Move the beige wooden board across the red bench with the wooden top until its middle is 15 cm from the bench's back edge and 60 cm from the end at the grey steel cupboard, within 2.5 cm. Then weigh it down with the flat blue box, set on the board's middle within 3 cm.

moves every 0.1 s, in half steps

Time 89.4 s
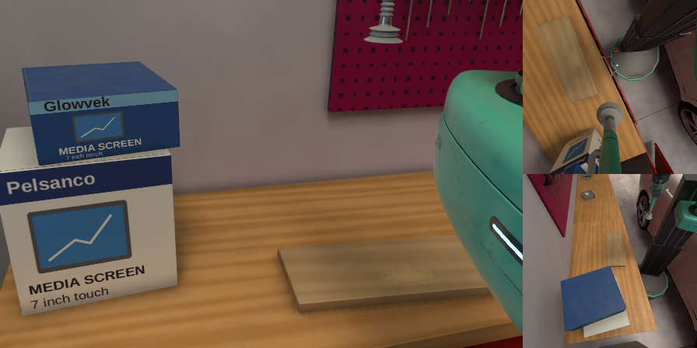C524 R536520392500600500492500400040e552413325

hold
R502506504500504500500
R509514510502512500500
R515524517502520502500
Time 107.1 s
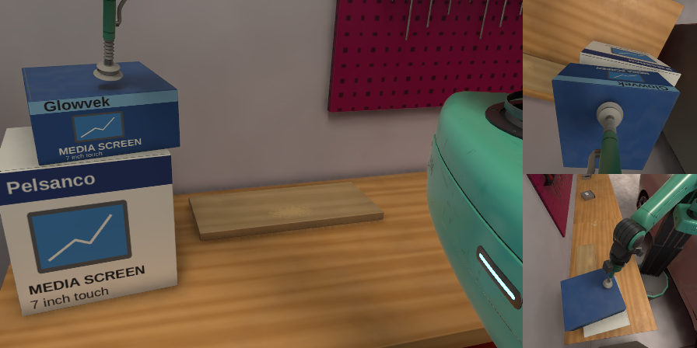C524 R440542436482596523422500438040e507453366

hold
hold
hold
R504498500
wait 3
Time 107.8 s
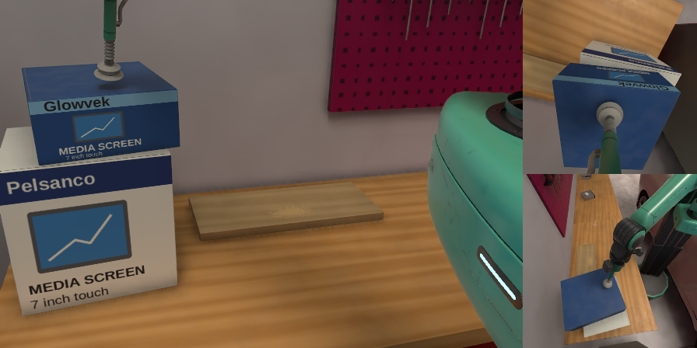C524 R440542436482595523422500438040e507453366

R512504493500502500460
R519512487500504500500
R516518491500504500500
R506520498
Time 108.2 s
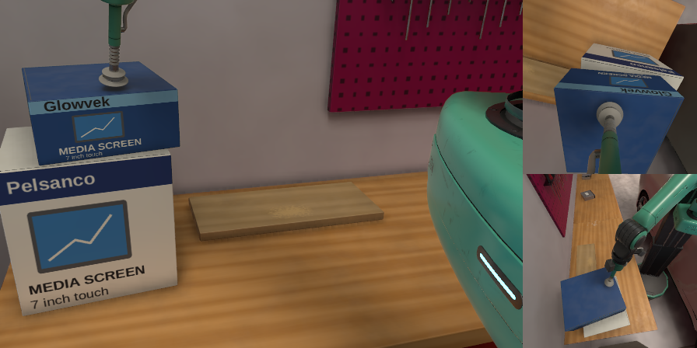C524 R442544434482595524420500439000e508451365

R500520502
R498518504
R498514502
R502508500
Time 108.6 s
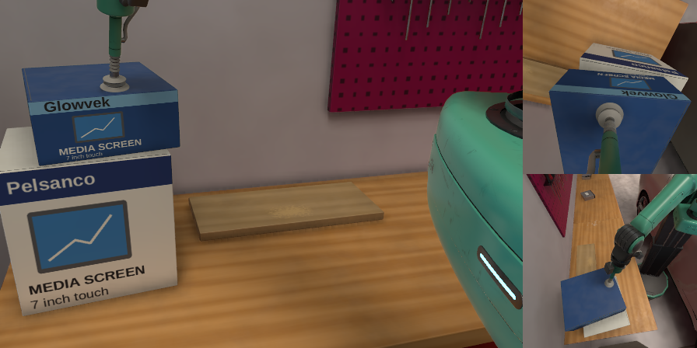C524 R442548435483596523420500440000e507454367

R502500500
R496496506
hold
hold
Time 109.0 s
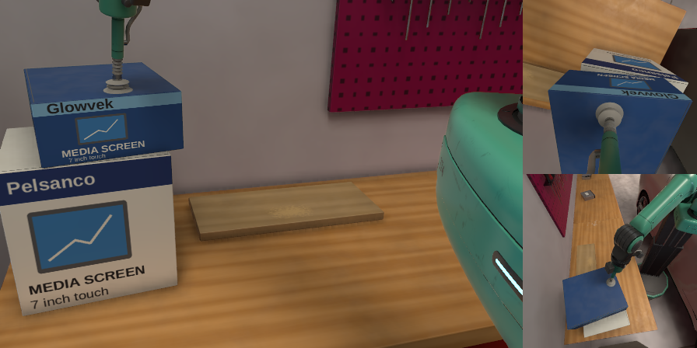C524 R443549434484597520420500440000e506457368

R492486508
R500474506
R515458511
R533448518506502506500
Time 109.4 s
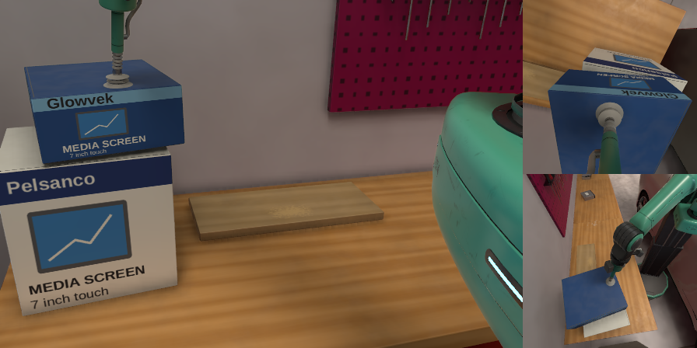C524 R444545435484597521420500439000e507454367

R562450531506506504500
R584466541506506504500
R595482547504508504500
R595492549506508504500
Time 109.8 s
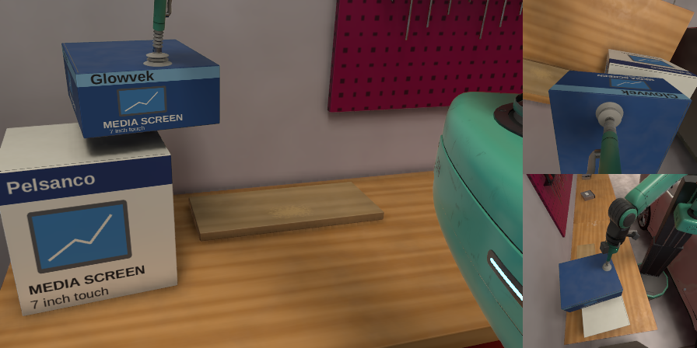C524 R458539440484596521419500442000e517447368

R593494549508508504500
R593496549508506504500
R595498549506506504500
R597504551506508504500
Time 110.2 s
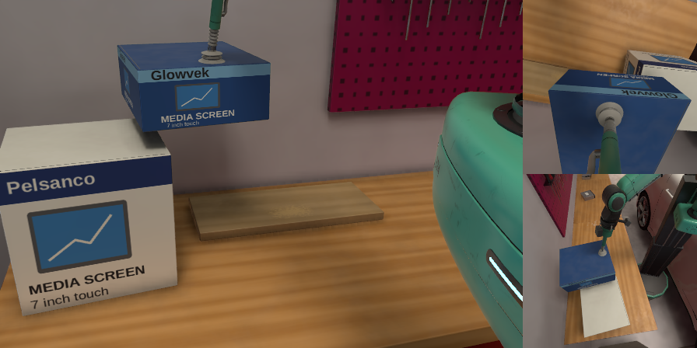C524 R481539451485596522416500446000e526444371

R595516551506508504500
R589528551508506502500
R579542550506506502500
R571556548506506502500
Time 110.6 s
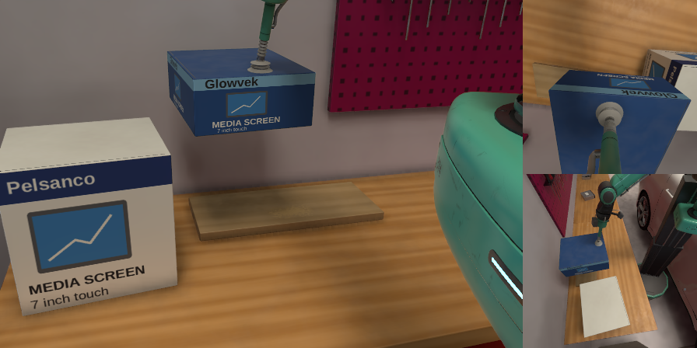C524 R501545461487596523413500451000e534447377

R563570547506506504500
R554578543
R544584540506504502500
R538590538
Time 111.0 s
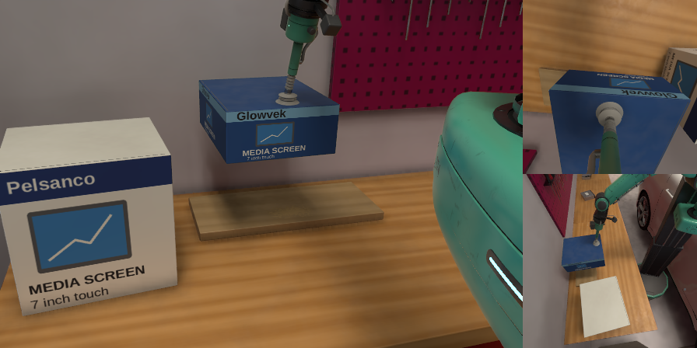C524 R513562469488597523411500454000e538458386

R534594536
R532594536508502504500
R532592536508504504500
R532588536
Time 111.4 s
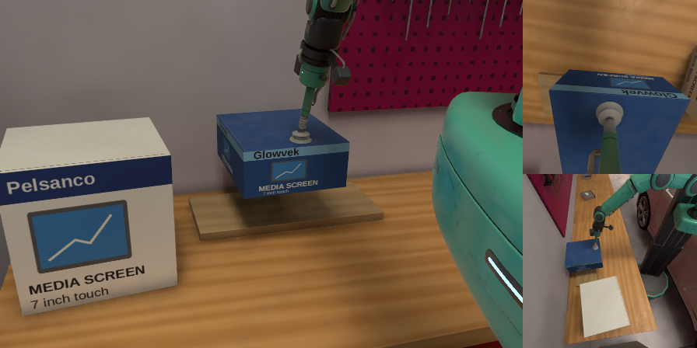C524 R521583476489597523411500455000e541476394

R528580532506502504500
R522568529
R513548525
R509530520508502504500
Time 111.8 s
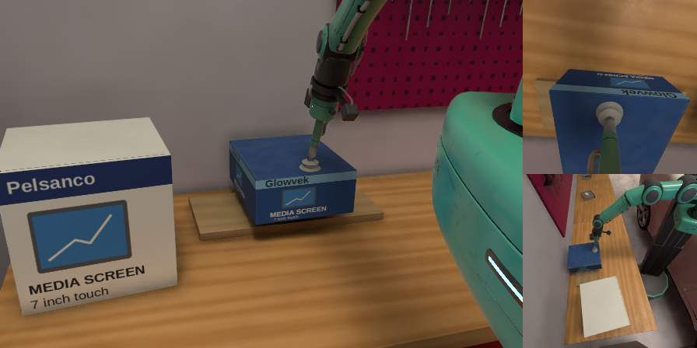C524 R527599480489597522410500456000e544493398

R503510514
hold
hold
hold
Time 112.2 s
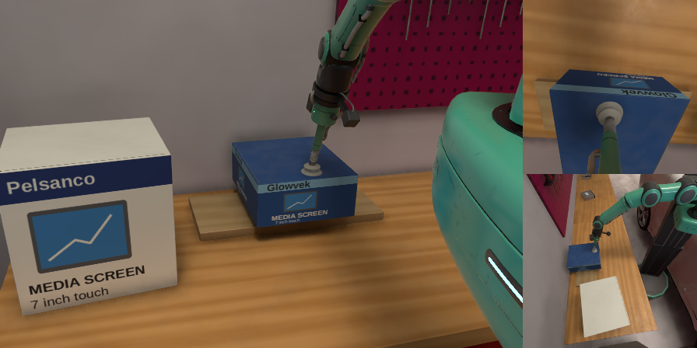C524 R528601481489597524410500457000e544495398

R494498508506498504500
hold
R494504508
R494514508
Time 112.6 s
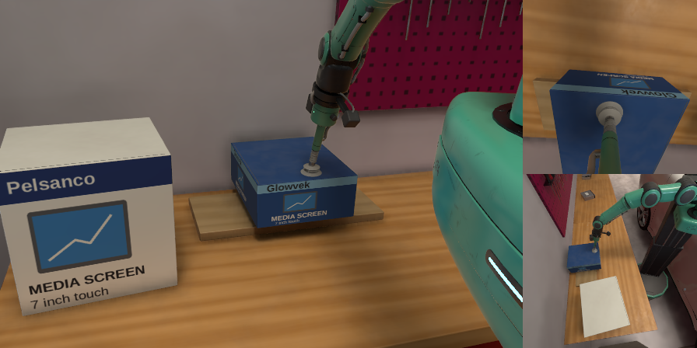C524 R528601481489597523410500456000e544496398

R494522508
R494520508
R496518508
R497514510
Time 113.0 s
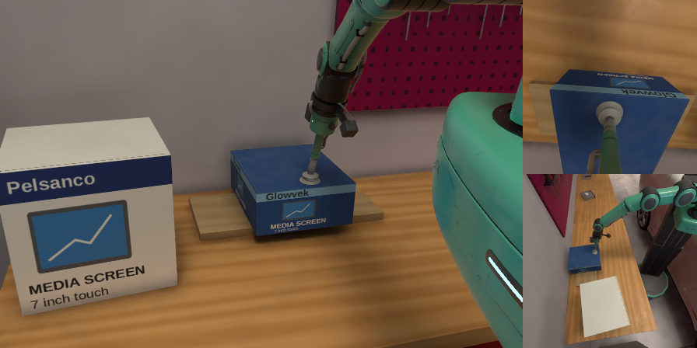C524 R527606481489597523410500457000e544501398

R496512508
R496510508
R496510506
hold
